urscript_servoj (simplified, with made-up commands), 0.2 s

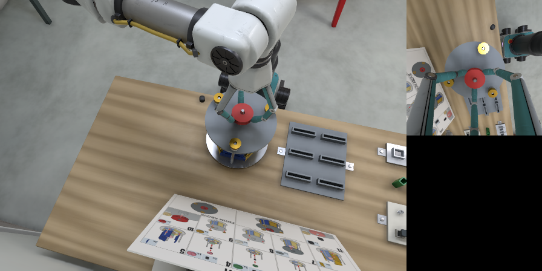R joints 100 22 -86 99 -85 96 116, 460 34 162, 1 0 -100, -79 62 -1, 46, tips 0 -27 199, 25 16 199, -26 16 199. Torso joints 292. Camera 782 75 738, -37 -17 -91, -35 94 -3
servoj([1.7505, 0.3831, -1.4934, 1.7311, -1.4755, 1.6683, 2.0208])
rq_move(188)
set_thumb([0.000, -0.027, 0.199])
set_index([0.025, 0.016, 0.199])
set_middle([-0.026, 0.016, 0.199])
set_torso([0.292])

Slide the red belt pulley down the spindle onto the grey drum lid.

servoj([1.7464, 0.3837, -1.4960, 1.7331, -1.4799, 1.6642, 2.0212])
rq_move(210)
set_thumb([0.000, -0.020, 0.198])
set_index([0.014, 0.009, 0.197])
set_middle([-0.016, 0.010, 0.196])
